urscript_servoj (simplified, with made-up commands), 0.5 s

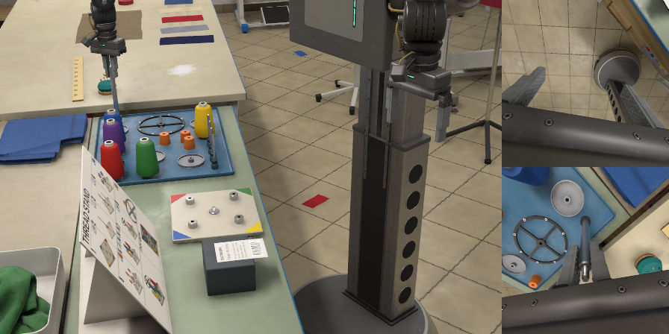R joints 90 67 -124 42 -66 24 -138, 405 -767 189, 0 0 -100, 46 -89 0, 15. L joints -14 124 11 125 -66 24 138, 367 477 412, 0 0 -100, 0 -100 0, 110. Torso joints 894. Base. Camera 1360 1268 984, -53 -71 -47, -79 61 -3
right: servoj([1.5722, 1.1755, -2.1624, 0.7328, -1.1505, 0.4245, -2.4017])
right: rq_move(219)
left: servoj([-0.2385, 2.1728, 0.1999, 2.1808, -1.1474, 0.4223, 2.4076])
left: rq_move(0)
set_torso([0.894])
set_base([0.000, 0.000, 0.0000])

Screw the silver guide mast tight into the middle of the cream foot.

right: servoj([1.8219, 1.3355, -2.0536, 1.2188, -1.3672, 0.1307, -2.2022])
right: rq_move(255)
left: servoj([-0.2401, 2.1730, 0.1999, 2.1790, -1.1470, 0.4223, 2.4063])
set_base([0.000, 0.000, -0.0003])
